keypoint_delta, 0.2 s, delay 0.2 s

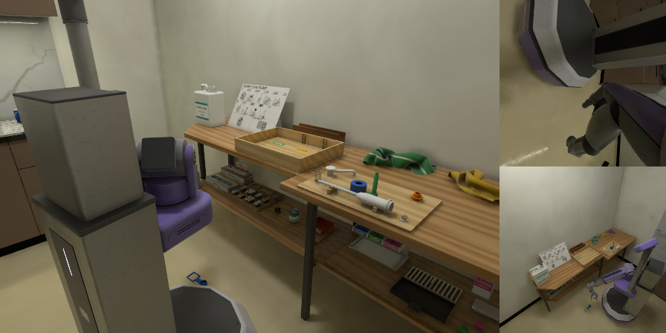R -395 812 1255, -57 81 15, 0 18 -98, 37, tips 15 9 122, 15 86 123, 6 37 87, -9 32 79, -18 32 70. Base. Camera 1254, -1 37 93, 100 2 0

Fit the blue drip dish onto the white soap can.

R500527501t500501500i500500500m500500500r500500500l500500500 B500500500
